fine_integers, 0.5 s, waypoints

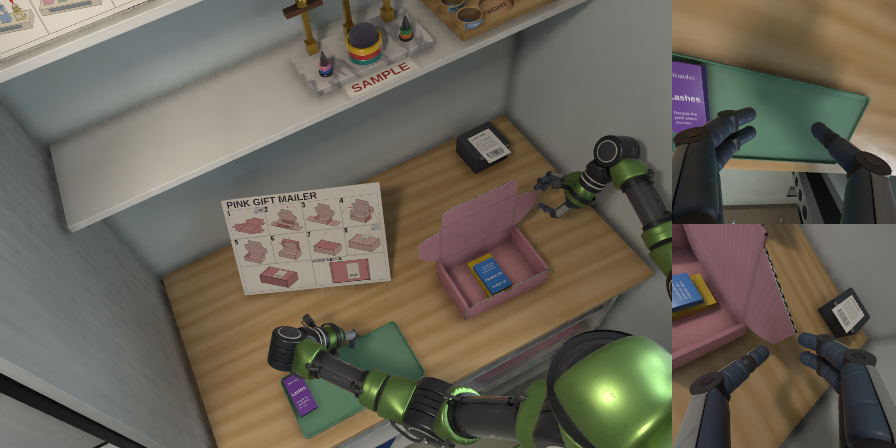R 638 -209 169, 60 31 -74, 77 -45 44, 32, tips 0 -25 145, 12 24 147, -12 24 146. L 536 442 91, 4 -14 -99, 14 -98 15, 60, tips 0 39 146, 12 -38 147, -12 -38 147. Base. Camera 14 487 1411, 55 -13 -83, -42 -90 -14
63791,-20903,16852,23627,15916,10996,3180,0,-2487,14507,1151,2386,14675,-1152,2420,14633,53612,44229,9057,29866,2139,412,6046,0,3909,14574,1151,-3845,14652,-1152,-3850,14670,0,0,0

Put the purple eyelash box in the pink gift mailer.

63778,-20853,16872,23630,15913,10994,3208,0,-2511,14513,1151,2393,14605,-1152,2348,14603,51340,57372,6416,31382,900,2494,6050,0,3932,14576,1152,-3840,14716,-1151,-3813,14721,-6,7,2
